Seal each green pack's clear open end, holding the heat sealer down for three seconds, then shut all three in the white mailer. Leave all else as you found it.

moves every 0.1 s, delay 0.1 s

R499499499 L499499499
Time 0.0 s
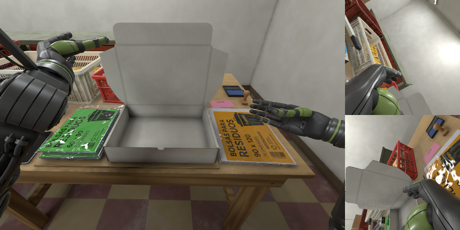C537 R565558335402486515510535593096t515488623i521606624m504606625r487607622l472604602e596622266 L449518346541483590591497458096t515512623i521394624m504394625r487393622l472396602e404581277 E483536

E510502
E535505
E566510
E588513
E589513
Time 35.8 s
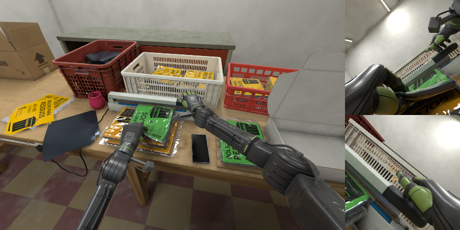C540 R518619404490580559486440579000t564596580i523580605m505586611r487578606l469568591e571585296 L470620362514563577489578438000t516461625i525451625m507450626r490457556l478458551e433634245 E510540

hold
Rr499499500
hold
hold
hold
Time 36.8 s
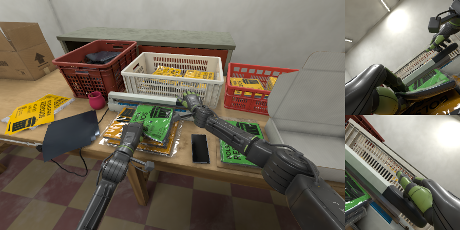C540 R518619404490580559486440579000t564596580i523580605m505585611r486578606l469568591e571585296 L470620362514563576489578438000t516461625i525451625m507450626r490457556l478458551e433634245 E510540

hold
Rm501487500
Rr501501500
hold
hold
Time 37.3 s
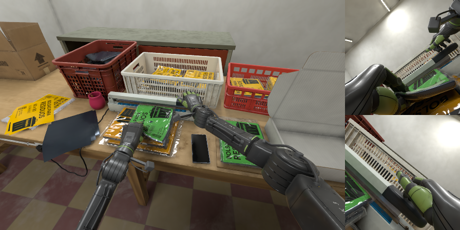C540 R518619404490580559486440579000t564596580i523580605m505585611r487578606l469568591e571585296 L470620362514563576489578438000t516461625i525451625m507450626r490457556l478458551e433634245 E510540

Rm500487500
hold
Rr499500500
hold
R499513498
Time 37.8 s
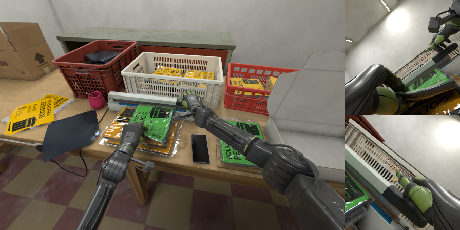C540 R518619404490580559486440579000t564596580i523580605m504585611r487578606l469568591e571585296 L470620362514563576489578438000t516461625i525451625m507450626r490457556l478458551e433634245 E510540

R499510498m501486501
R499500498
R499487498m501487500
R499474498e508479505
R501464497e511475505
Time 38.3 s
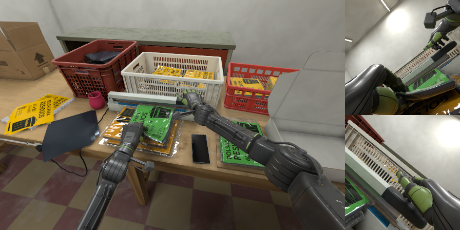C540 R518615404490581558486441579000t564596580i523580605m505581612r486578606l469568591e573582296 L470620361514563576489578438000t516461625i525451625m507450626r490457556l478458551e433634244 E510540

R505462493m500492498e516476502
R511467487499501500500m500494498e522482498
R518473479500501501500m499497499e532488492 L501499499
R521475473502500501500m499507500
R518481475m499509501
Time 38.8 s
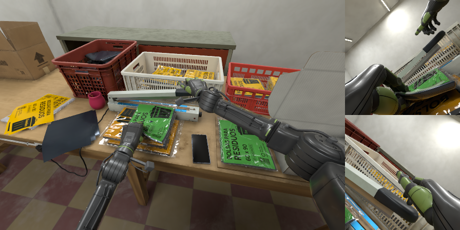C541 R522597398490581558486441580000t564596580i523580605m506574610r486578606l469568591e584572295 L470620361514563576489578438000t515461625i525451625m507450626r490457556l478458551e433634244 E510540

R512487481501500500500m500508501
R505494490
Rm500502500
hold
hold
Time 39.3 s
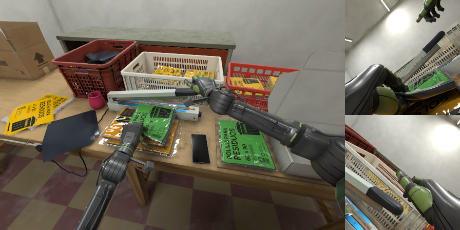C540 R527592391490580559486440579000t564596580i523580605m505583611r486578606l469568591e593571291 L470620361514563576489578438000t515461625i525451625m507450626r490457556l478458551e433634244 E510540

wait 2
R501499499
hold
L500499499
R506499495501501500500 L499497496
R513500490 L499493491
R524501483502503501500 L498487486
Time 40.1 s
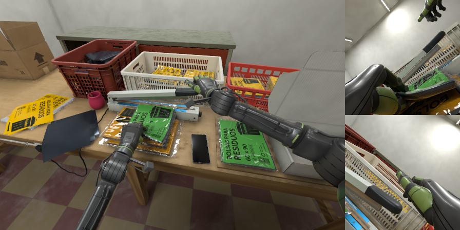C541 R529592390491580560486440579000t564596580i523580605m505584611r486578606l469568591e594571290 L470619360514563576489578438000t515461625i525451625m507450626r490457556l478458551e433634243 E510540

R534501477503504501500e530505479 L498481483501500500500
R540501473502505500500 L499471488
R543502471502505500500 L500463495
R544503471503505500500 L501455504501500500500
R544503471503505500500 L503450509e494492545
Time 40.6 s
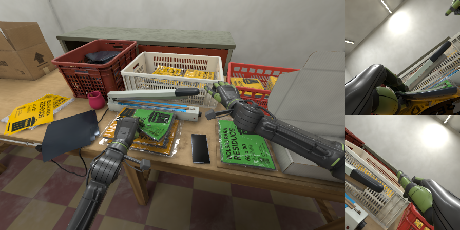C540 R549593377495577564493436576000t564596580i523580605m505584611r486578606l469568591e610574279 L469605356514562577489578439000t515461625i525451625m507450626r490457556l478458551e430633245 E510540

R544502471502506500500 L505447511501503500500e491487552
R543502471502506500500 L506448511501505500500e490482552
R543502470503505500500 L507448511501508500500e489477552
R543502470503505500500 L509448510501510500500e489473551
R543502470503506500500 L511448509501511499500e490470549
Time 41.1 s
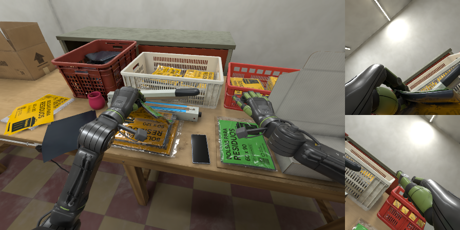C541 R573595362502573568501432573000t564596580i523580605m505584611r486578606l469568591e625576258 L473578362520561576483579441000t515461625i525451625m507450627r490457556l478458551e425626271 E510540

R543502471503505500500 L514451508501512499500
R543502471502505500500 L520457505501513500500
R543502471502505500500 L528464501501514500500
R539502473503505500500 L537473496501515500500
R536502476502505500500 L543478493500516500500
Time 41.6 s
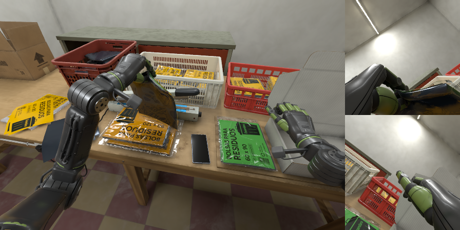C540 R598596347509569571509428569000t564596580i523580605m505584611r486578606l469568591e634571234 L485555365538561570470579447000t515461625i525451625m507450627r490457556l478458551e423609294 E510540

R524501483501503500500 L546481491500516500500
R514499490501502499500 L546482491500517500500
R505499495 L544483492500516500500
R501499498 L540483493500515499500
L530487493500512499500
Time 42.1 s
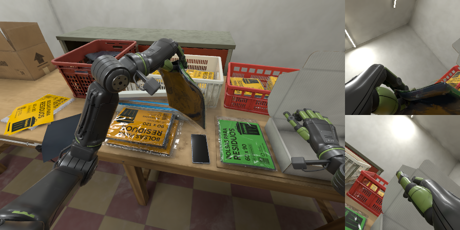C540 R607596341512568572511427567000t564596580i523580605m505584611r486578606l469568591e635566223 L511546361556562555455579458000t515461625i525451625m507450627r490457556l478458551e433599306 E510540

L519491495500508500500
L508494497
hold
hold
L498499499
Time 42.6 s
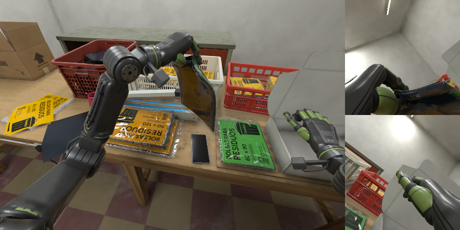C540 R607597341512568572511427567000t564596580i523580605m505584611r486578606l469568591e635566223 L519543360562562549451579462000t515461625i525451625m507450627r490457556l478458551e438594309 E510540

hold
L499498498
R498499499 L498498497
hold
hold
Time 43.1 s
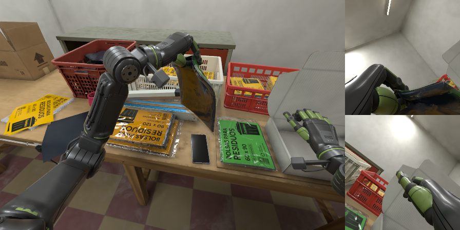C540 R607597341512568572511427567000t564596580i523580605m505584611r486578606l469568591e635566223 L519543359562562549452579462000t515461625i525451625m507450627r490457556l478458551e438595309 E510540

L498498499
hold
hold
B500497500
B501491500
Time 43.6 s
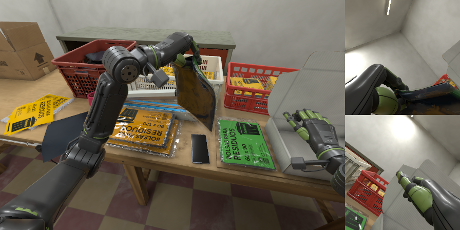C540 R607597341512568572511427567000t564596580i523580605m505584611r486578606l469568591e635566223 L519543359562562549452579462000t515461625i525451625m507451626r490457556l478458551e438595309 E510540

B501484500
B502477500
B503470500
R501499499 B503463501
B503458501
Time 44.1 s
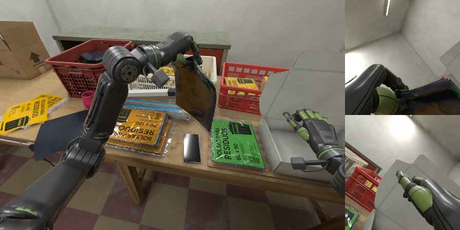C540 R607597341512568572511427567000t564596580i523580605m505584611r486578606l469568591e634566224 L519543359562561549452579462000t515461625i525451625m507451626r490457556l478458551e437595309 E510540

B504454500
B504450500
B504445501
B505442501
B505440500
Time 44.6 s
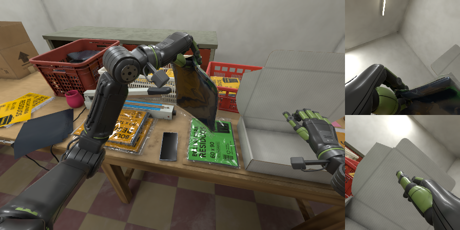C541 R607596341512568572511427567000t564596580i523580605m505584611r486578606l469568591e632566224 L519543359562562549452579462000t515461625i525451625m507451626r490457556l478458551e436595309 E510540

B505438500
B505437501
B506437501
B505437500
B505440500
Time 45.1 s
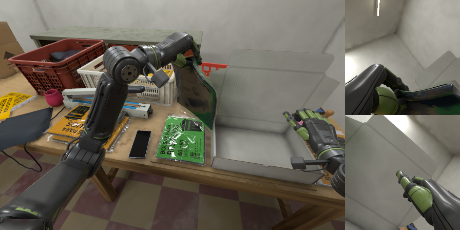C540 R607597341512568572511427567000t564596580i523580605m505584611r486578606l469568591e632566224 L519543359562562549452579462000t515461625i525451625m507451626r490457556l478458551e435595310 E510540

B505441501
B505444501
B504448500
B504453500
B503458501
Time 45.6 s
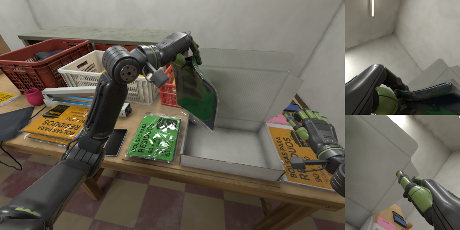C540 R606597341512568572511427567000t564596580i523580605m505584611r486578606l469568591e632566224 L518543359562562549451579462000t515461625i525451625m507451626r490457556l478458551e435595309 E510540

B503464501
B502470500
B502476500
B502483500
B501489500
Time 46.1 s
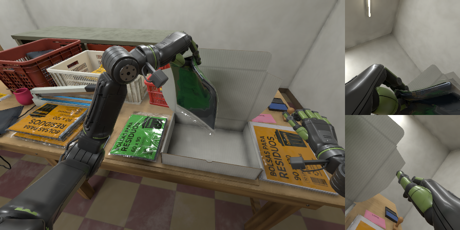C540 R606597341512568572511427567000t564596580i523580605m505584611r486578606l469568591e633566224 L518543359562562549452579462000t515461625i525451625m507451626r490457556l478458551e436595309 E510540

hold
hold
hold
hold
hold
